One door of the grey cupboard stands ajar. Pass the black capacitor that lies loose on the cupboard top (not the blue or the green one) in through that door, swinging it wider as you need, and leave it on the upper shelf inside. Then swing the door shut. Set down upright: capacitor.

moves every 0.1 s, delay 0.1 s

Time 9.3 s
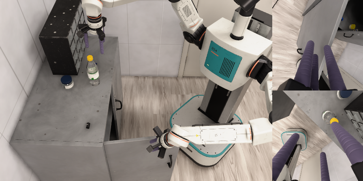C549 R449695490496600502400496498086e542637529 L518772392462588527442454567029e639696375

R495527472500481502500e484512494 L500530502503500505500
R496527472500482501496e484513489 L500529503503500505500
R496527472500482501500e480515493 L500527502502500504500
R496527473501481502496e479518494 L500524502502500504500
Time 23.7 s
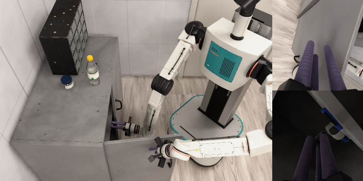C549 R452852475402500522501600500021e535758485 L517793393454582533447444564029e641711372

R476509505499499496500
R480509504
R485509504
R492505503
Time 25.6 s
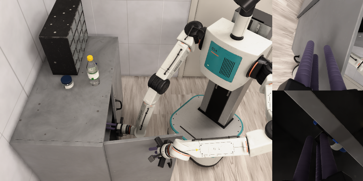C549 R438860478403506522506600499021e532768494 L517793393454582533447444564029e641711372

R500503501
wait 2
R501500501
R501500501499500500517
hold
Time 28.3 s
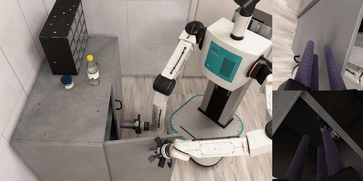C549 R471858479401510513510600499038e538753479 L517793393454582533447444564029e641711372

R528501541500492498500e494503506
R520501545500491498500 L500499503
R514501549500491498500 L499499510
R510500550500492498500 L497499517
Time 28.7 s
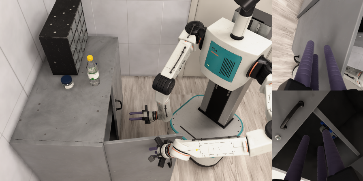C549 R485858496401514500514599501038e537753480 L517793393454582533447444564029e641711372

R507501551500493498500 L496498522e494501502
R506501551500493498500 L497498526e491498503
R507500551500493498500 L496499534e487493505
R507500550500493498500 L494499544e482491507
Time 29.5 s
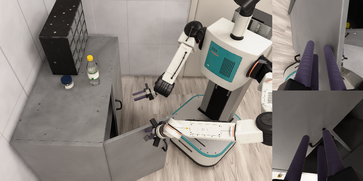C549 R492859541405521476520598506038e540773492 L512793422454582533447444564029e629703377

R507501544500494498500 L478499542e466495520
R506500537500495499500 L475498539e466497522
R503499521500497499500 L474499536e467501523
R501499506 L473499533e469505523
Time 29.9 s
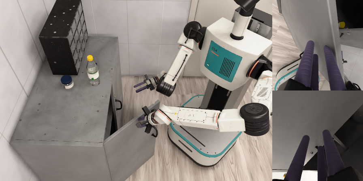C549 R494860561409524467523597508038e545786504 L501792441454582533447444564029e614700386

L473499528e472508522
L473498524e475508522
L474498521e477511521
L474499519
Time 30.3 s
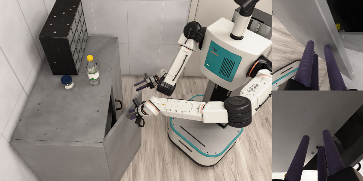C549 R494860562409525466523597508038e545787505 L489792454454582534447444564029e601702397

L474498516
L475498513
L477499511
L479499509
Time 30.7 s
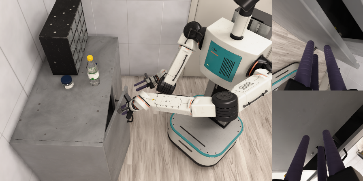C549 R494860562409525466523597508038e545787505 L477792462454582534447444564029e592707406

L481498507
L482498506
L485499505e491515515
R501499500 L488498503
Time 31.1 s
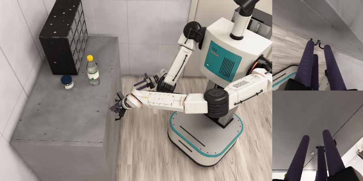C549 R494860562409525466523597508038e545787505 L467793465454582534447444564029e586712415

L490498501
L491498502
L495499502
hold
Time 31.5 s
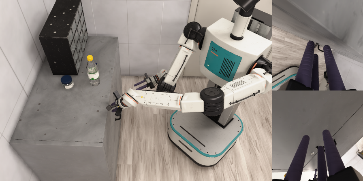C549 R495860562409525466523597508038e545787504 L463792466454582533447444564027e584715419

hold
R500500500 L496499501
hold
R500500501
L496500502
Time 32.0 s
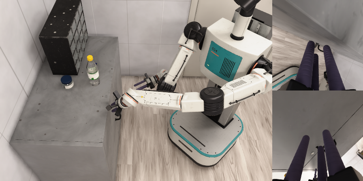C549 R495860562409525466523597508038e545787504 L463792466454583533447445564026e584715420

hold
hold
L507493501500500501514
R499500500 L520485501500500501532
R500498500 L534480499
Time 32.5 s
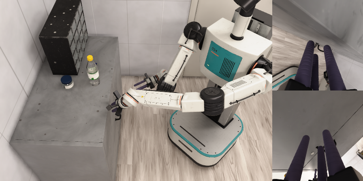C549 R494860562409525466523597508038e545787505 L464791466454582533447444564029e585713418

L541477498501500500524e522471470
L538478498
L533482498
L522489499
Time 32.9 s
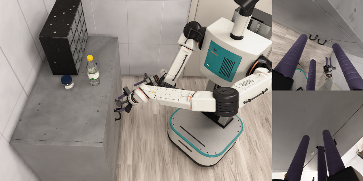C549 R494860562409525466523597508038e545787505 L479782466453582533447444563070e594699406

hold
hold
hold
hold
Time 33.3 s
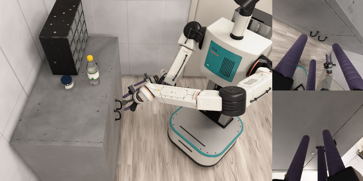C549 R494860562409525466523597508038e545787505 L484780465453582533447444563070e597695404

hold
hold
L502498500
hold
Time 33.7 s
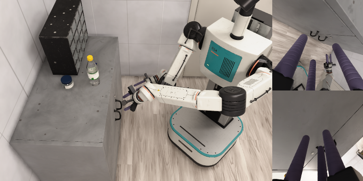C549 R494860562409525466523597508038e545787505 L484780465454582534447444563070e597695404

hold
L501498500
hold
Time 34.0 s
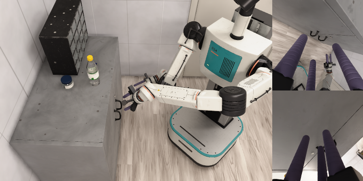C549 R494860562409525466523597508038e545787505 L484780465454582534447444563070e597695403

hold
hold
hold
hold
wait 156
done
